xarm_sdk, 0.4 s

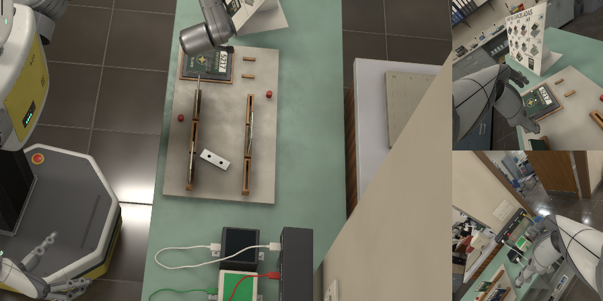R 388 -430 373, 53 76 -37, 73 -64 -26, 104, tips 9 -10 133, 25 112 135, 7 113 135, -11 113 131. L 536 326 159, 13 3 -99, 15 -99 -1, 96, tips 9 5 134, 26 -107 136, 7 -107 135, -11 -43 71. Base. Camera 719 -833 1799, -4 46 -89, 97 22 7
right.set_servo_cartesian([387.8, -429.8, 373.1, -144.6, -63.2, 16.4])
right.set_gripper_position(850)
right.move_thumb(8.8, -10.0, 133.1)
right.move_index(24.9, 112.2, 134.9)
right.move_middle(6.5, 112.7, 135.3)
right.move_ring(-11.4, 113.1, 131.3)
left.set_servo_cartesian([535.7, 326.1, 158.7, -179.5, -7.5, 8.3])
left.set_gripper_position(791)
left.move_thumb(9.5, 5.3, 133.5)
left.move_index(25.9, -107.2, 135.7)
left.move_middle(6.7, -107.5, 135.5)
left.move_ring(-11.0, -43.3, 70.9)
base.move(0.0, 0.0, 0.0)

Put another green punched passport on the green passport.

right.set_servo_cartesian([388.2, -430.2, 373.0, -144.6, -63.1, 16.4])
left.set_servo_cartesian([518.4, 272.8, 177.4, -179.6, -25.1, 8.7])
left.set_gripper_position(792)
left.move_thumb(9.3, 5.7, 133.6)
left.move_index(25.9, -107.3, 135.7)
left.move_middle(6.7, -107.5, 135.4)
left.move_ring(-11.0, -43.2, 71.0)
